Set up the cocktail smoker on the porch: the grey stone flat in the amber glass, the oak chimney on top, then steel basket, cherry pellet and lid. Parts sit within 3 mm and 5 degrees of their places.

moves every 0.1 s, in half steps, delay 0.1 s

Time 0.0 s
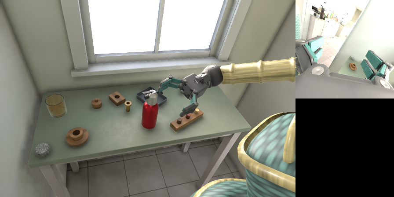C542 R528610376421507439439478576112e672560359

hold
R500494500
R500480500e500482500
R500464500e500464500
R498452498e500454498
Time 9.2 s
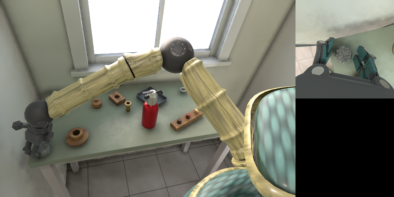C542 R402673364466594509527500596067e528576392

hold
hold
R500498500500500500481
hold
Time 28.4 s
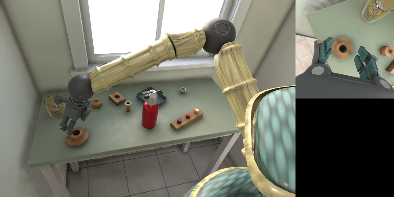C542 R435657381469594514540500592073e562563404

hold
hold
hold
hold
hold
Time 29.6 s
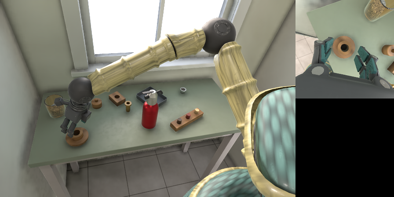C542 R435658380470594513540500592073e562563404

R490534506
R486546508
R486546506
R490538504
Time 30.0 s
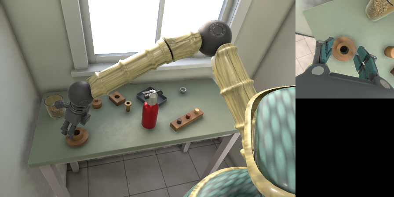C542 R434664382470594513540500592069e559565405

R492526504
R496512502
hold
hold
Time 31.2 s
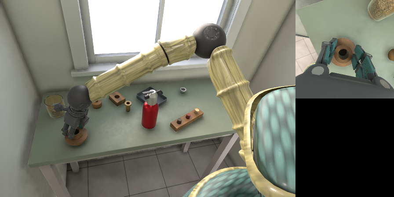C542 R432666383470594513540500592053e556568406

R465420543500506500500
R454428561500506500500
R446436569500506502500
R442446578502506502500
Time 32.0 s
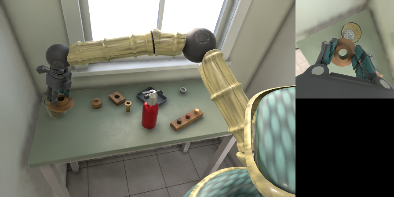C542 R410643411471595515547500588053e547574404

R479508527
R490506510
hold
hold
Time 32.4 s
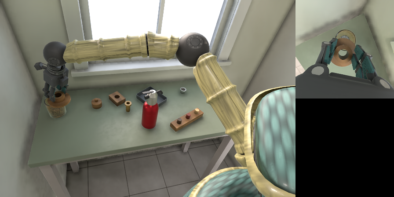C542 R407645415471594516547500588053e544576404

hold
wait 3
R482500510
R463502521
R457506523
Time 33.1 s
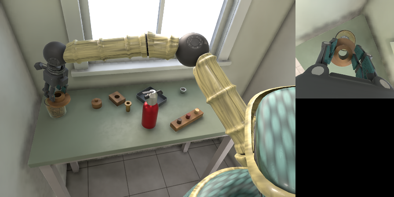C542 R406645416470594516547500588053e543577404

R463508519
R476506513
R486508506
R494512502500502500500
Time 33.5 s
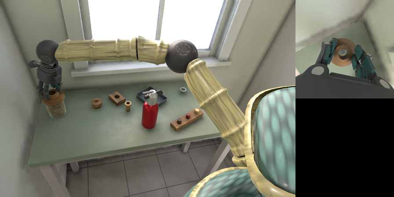C542 R399646420471594516547500588053e535583401

R500518498
R500516498
R500510500
hold
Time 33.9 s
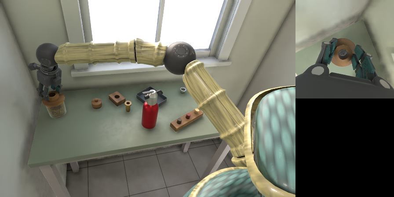C542 R398650420471594516548500588053e534584401

hold
R500502498500500500513
R502498500
R508478502
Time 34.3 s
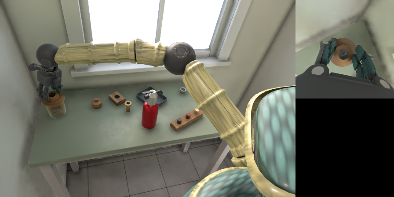C542 R398650420471594516548500588066e534584402

R520458505
R552458515500504500500e550460513
R585472526500510500500e579452524
R603486531500514500500
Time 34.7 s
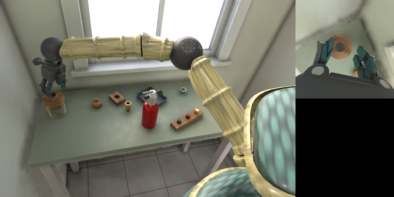C542 R405643422471594517550500587066e539580403

R607496531500514500500
R605504529498514498500
R607506531498516498500
R607508533498516498500
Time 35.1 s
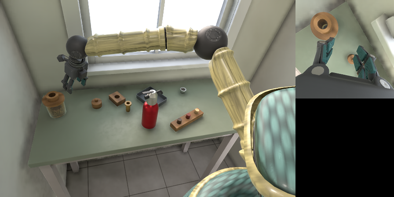C542 R428643429473594520559500581066e560571409

R607508531500516498500
R605510531500518498500
R605508531500518498500
R607508531498518498500
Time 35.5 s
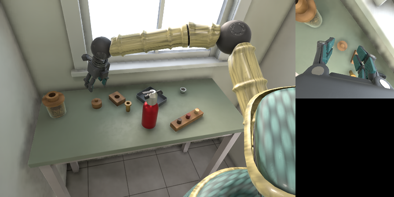C542 R451645436475594523568500573066e580566413

R605508531498518500500
R603510531500518498500
R603510529500518498500
R605510529498520498500
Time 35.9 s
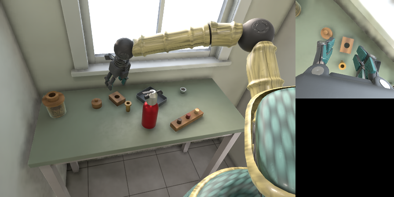C542 R473647442479594526577500563066e599563414

R605508531498520498500
R605508531500518498500
R603508529500518498500
R605508529500518498500
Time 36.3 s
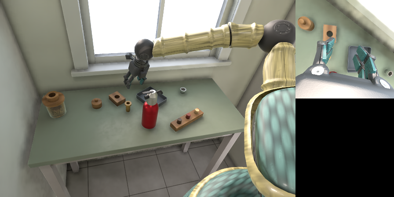C542 R496649449482594528586501552066e618563414

R605508531500518498500
R603510531500518498500
R601508531500516500500
R603510529500516498500
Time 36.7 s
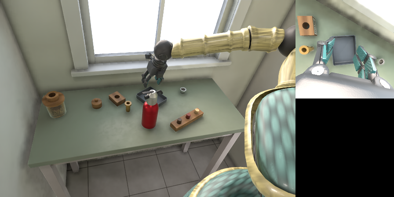C542 R519651456486594530592500540066e637564411

R605508529500516498500
R603510531500516498500
R601510531500514500500
R603516533500512498500
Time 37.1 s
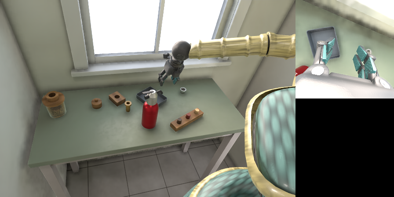C542 R541653462490594531596501529066e655569407

R599518533500508498500
R581520530
R563520524
R538516517
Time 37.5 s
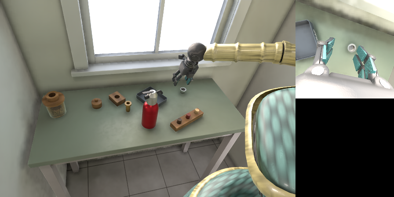C542 R562658470491595531597500525066e674578402

R520512511
R508504506
R502500500
hold
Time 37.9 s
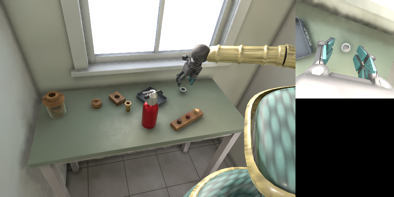C542 R565659471492595531597500525066e676580402

hold
hold
R502516508500500500486
R504534516
R505548522
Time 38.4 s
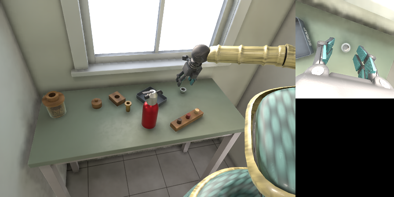C542 R566662472492595532597500525061e675581403

R503546520
R500538514
R498526508
hold
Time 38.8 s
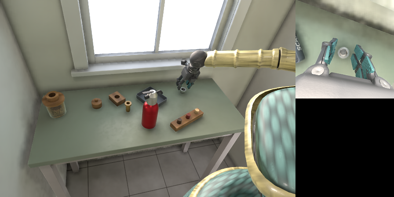C542 R566670476492595531597500525052e674583405

R498502500
hold
hold
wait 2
R500500500500500500481
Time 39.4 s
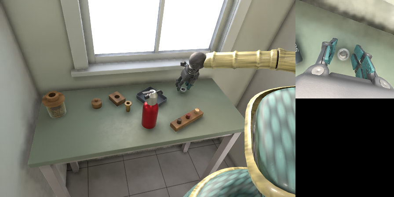C542 R566672477492595531597500525052e673583406

hold
hold
hold
R498484498500500500494
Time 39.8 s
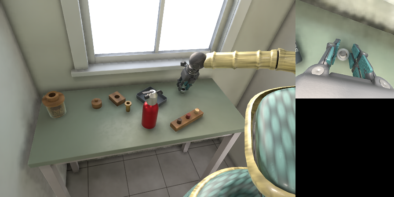C542 R566672477492595531597500525036e673584406

R496458498
R482432492500498500500
R460418483500494500500
R435422476500488498500e464464503
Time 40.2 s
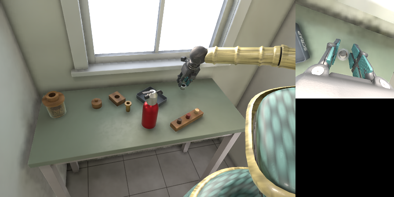C542 R564662476491595531597500526036e673581404

R417438468500486498500
R405456465500486500500
R399468463500484502500
R397476461500484500500
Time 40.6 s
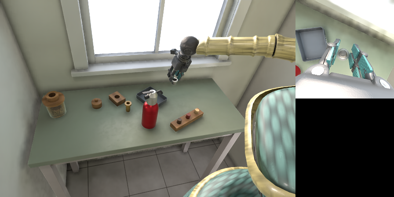C542 R545650469489595530593500536036e663572406

R395484461500484500500
R395488461500482502500
R397490461500482502500
R397490461500482502500
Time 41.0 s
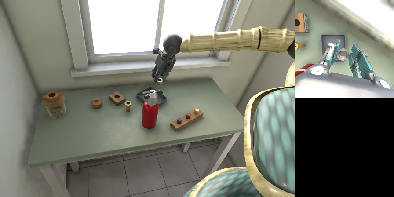C542 R523646461485595529588499547036e646566409

R393492461500482500500
R393490459500482500500
R395492459500482502500
R397492461500482502500
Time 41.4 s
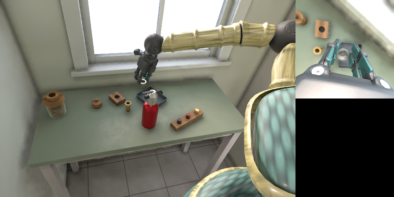C542 R500644452482595527581499558036e627562412

R395490461500482502500
R395490461500480500500
R395490461500480500500
R397492461500482502500
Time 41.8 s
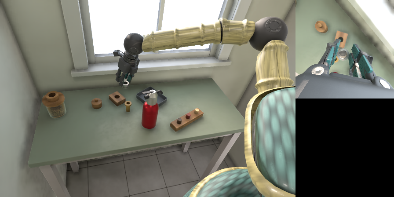C542 R478642444479595523572499569036e609561413

R397492463500484502500
R397490461500484502500
R395490459500482502500
R395492461500482502500
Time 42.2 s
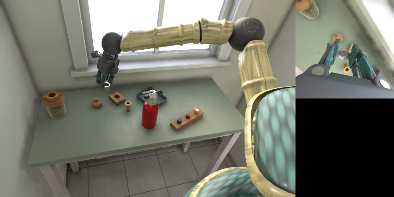C542 R455640435475595520563500578036e589562413

R397490463500484502500
R397492461500486500500
R397492461502486500500
R395494461502488502500
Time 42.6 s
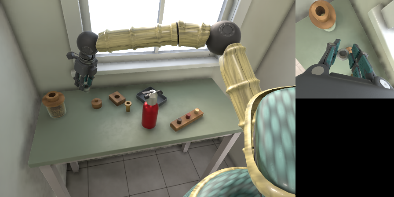C542 R430639426473595516552500585036e564567409

R395494461500490502500
R405496465500494502500
R419500470
R441502478
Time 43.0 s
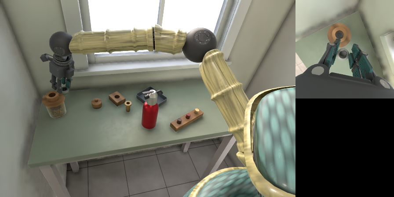C542 R411638419472595515548500588036e549572404

R466502487
R484502494
hold
hold
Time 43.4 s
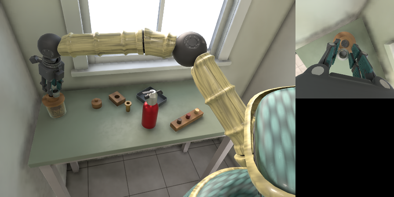C542 R404639416472595515548500588036e541574400

R500498500
R500498500
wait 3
R486500508
R472502517
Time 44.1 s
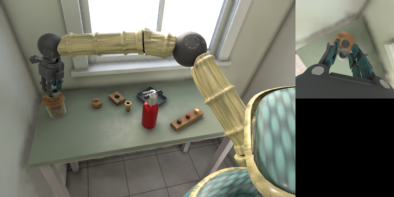C542 R404638416471595515548500588036e540574400

R468506517
R472508513
R482506510
R490508506
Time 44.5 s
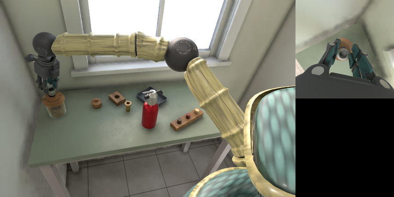C542 R398640420472595515548500588036e534579398

R496512502
R500516500
R500520500
R500522500
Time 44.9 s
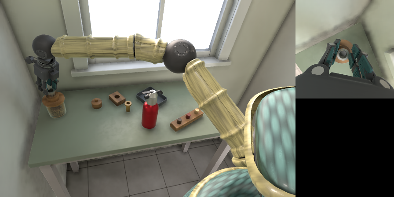C542 R397643420471595515548500588036e533581398

R500518500
R502512500
hold
hold
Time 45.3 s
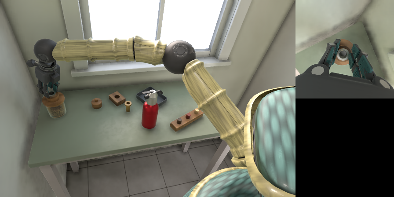C542 R397646420471595515548500588036e533582399

hold
R500498500500500500513
R500494500
R502472500
R510450502
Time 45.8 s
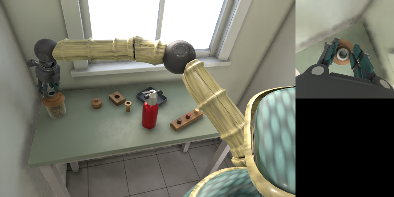C542 R397646421471595515548500588050e533582399

R540444509500504500500
R572454516500508500500
R597472521500510500500
R609490523500512498500
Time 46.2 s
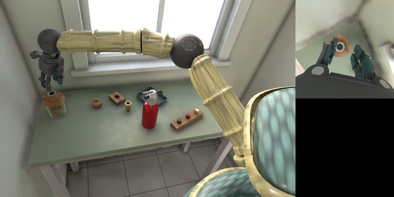C542 R405636422472595516550500586049e541575401

R611500523498514498500e601458527
R611502523498514498500
R613502523498514498500
R615504523498514498500
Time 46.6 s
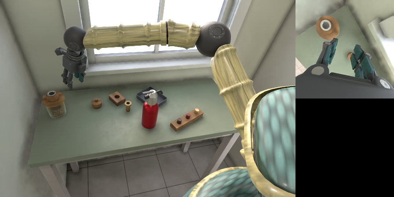C542 R431634428474595519559500580049e568564408

R613506523498514498500
R611506523498516498500
R611504523500516498500
R611506521500516498500
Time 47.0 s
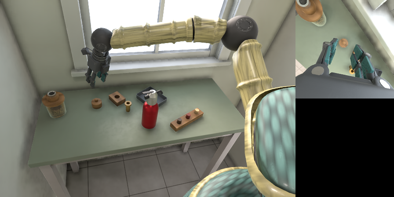C542 R455635433476595521568501573049e590560411

R613506521498516498500
R613506521498516498500
R613506519498516498500
R612508515498516498500
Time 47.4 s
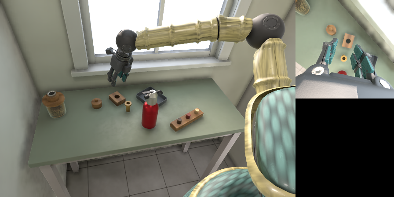C542 R477636437479595523575501566049e606558411

R612508513500516498500
R612510511500516496500
R612510507498516496500
R612510503498514498500
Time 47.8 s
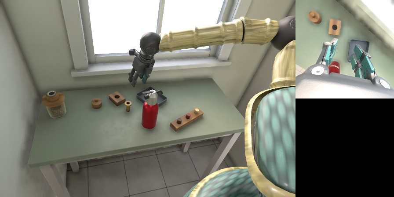C542 R501638440482595525582500557049e627558409

R614512499500514498500
R612514491500516498500
R607518479498516498500
R605520469498514498500
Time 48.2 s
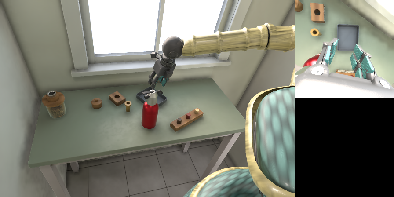C542 R525641440485595527588501547049e649560404

R603524457500512498500
R599526447500512498500
R590530442498510498500
R586534440498508498500
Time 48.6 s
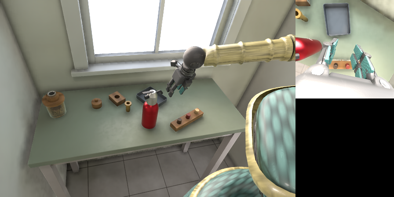C542 R549647429488595528592501538049e675569395

R573532444
R555528452
R533520467
R517512480
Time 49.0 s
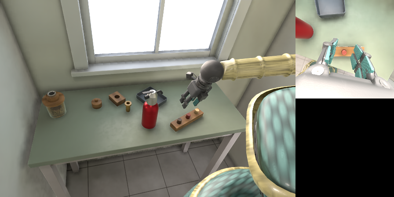C542 R563652419488595528593501536049e687576390

R506506490
hold
R500500500
hold
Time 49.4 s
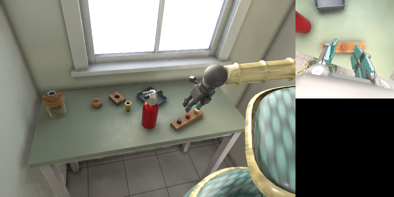C542 R565654417489596527593501536049e689578389

hold
hold
R496518504500500498488
R496536510e490510516
